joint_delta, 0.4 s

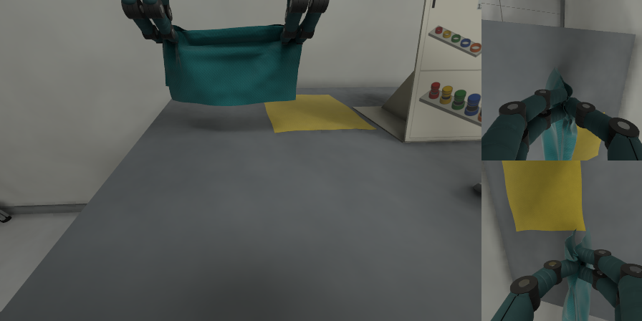R joints 100 51 -64 110 74 -92 -101, 516 -78 195, 37 1 -93, -93 -1 -37, 0, tips 0 10 140, 12 25 145, -12 23 145. L joints 94 56 -59 117 -107 95 80, 495 113 187, 37 0 -93, 93 1 37, 0, tips 0 12 144, 12 -2 145, -12 -1 145. Torso joints 446. Base. Head 0 40. Camera 190 0 196, 77 0 -64, 0 -100 0

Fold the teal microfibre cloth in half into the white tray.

R503530509534484500505500t500502499i500497499m500497500 L518486499514474511526500t500489495i500507497m500508496 B500500500
